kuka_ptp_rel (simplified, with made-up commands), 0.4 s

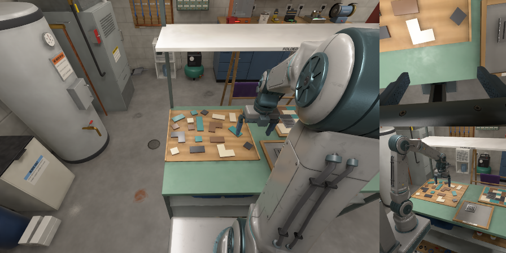R joints 11 8 -3 118 1 54 -15, 444 -95 228, 0 0 -100, 0 -100 0, 110. Torso joints 545. Base. Camera 4 151 717, 69 1 -72, 2 -100 0

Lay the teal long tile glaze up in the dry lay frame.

PTP_REL {A1 -0.75, A2 1.87, A3 0.43, A4 -0.31, A5 0.04, A6 -1.51, A7 1.16}
GRIP(70.0)
